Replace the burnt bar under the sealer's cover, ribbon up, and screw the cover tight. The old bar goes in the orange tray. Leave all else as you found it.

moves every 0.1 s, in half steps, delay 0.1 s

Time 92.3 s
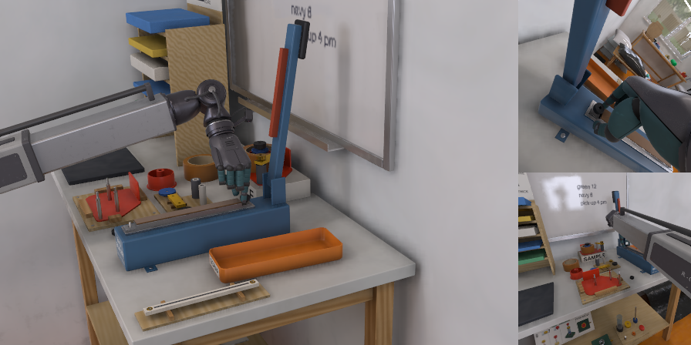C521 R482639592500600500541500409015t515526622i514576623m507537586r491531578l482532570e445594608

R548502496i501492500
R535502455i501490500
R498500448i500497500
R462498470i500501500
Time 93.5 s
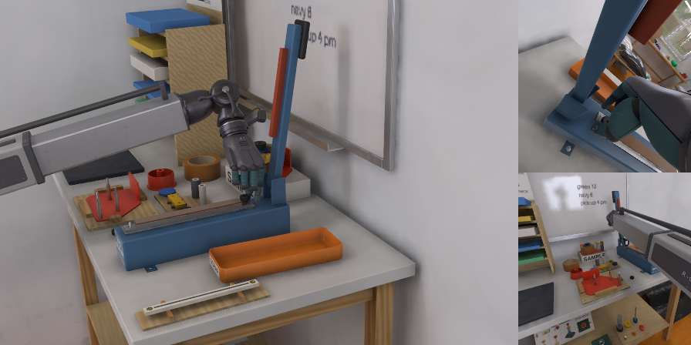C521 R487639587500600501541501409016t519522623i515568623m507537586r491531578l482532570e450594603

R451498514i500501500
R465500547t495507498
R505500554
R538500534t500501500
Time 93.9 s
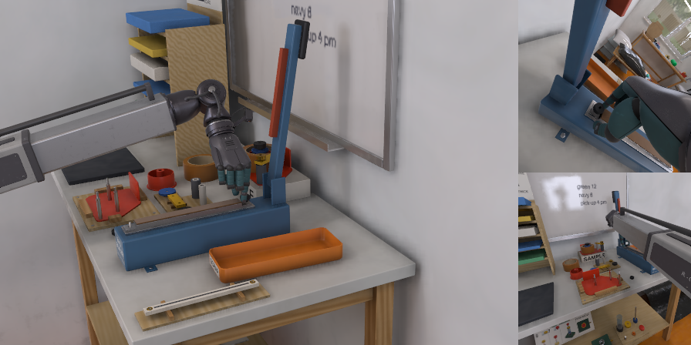C521 R483639593500600500541500409015t514527621i514577623m507537586r491531578l482532570e445594608

R548502494i501493500
R535502455i501492499
R496500448i500498500
R462500468
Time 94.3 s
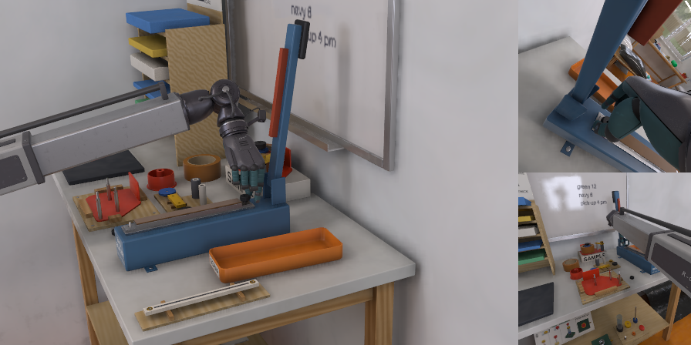C521 R486639587500600501541501409015t520522623i515568623m507537586r491531578l482532570e450594603

R460500499i500501500
R476500517498502500500t495507499i500501500
R499500522498514500500t498505499
R514502516500526500500t500501500
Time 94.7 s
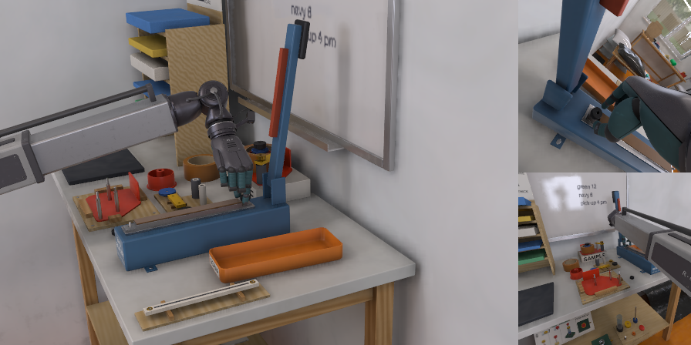C521 R482639589500600500537500407012t514526622i515569623m507537586r491531578l482532570e446594605

R515502508500532500500
R506500503500530500500
R500500502500520500500
hold
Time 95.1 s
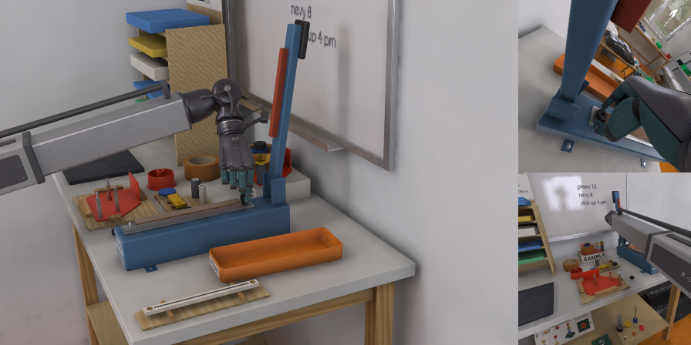C521 R484639590500600500518500402012t515526622i515569623m507537586r491531578l482532570e453594608

hold
hold
Rt500504500i500495500
Rt500506499i500493499
Ri501494499
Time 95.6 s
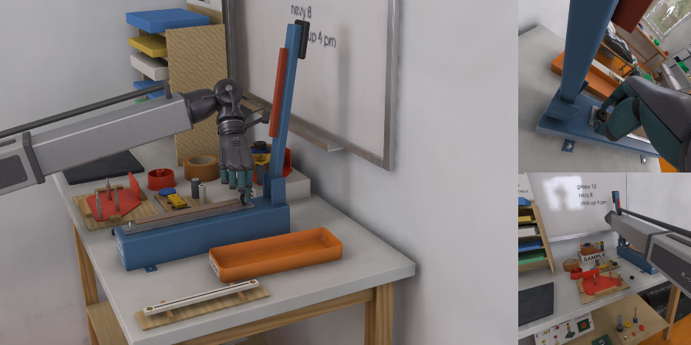C521 R484639590500600500518500402006t515530622i515565623m507537586r491531578l482532570e453594608

Rt500505500i500501500
Rt500499500
Rt501504499i501497500m500499499r500500498l501500499
Rt501508497i501491499m500498496r500499496l501499497
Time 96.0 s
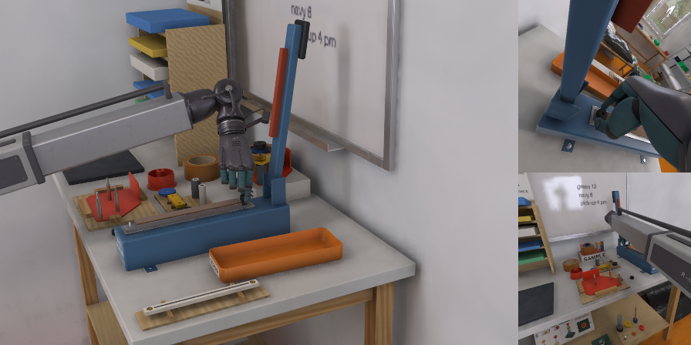C521 R484639590500600500518500402005t515531622i515566623m507537586r491531578l482532570e453594608

Rt501511496i501488498r500499496l502499496
Rm500498496r500499496l502499496
Rt501512496i502488497m500498496r500499496l502500496
Rm500498496r500499496l501499496
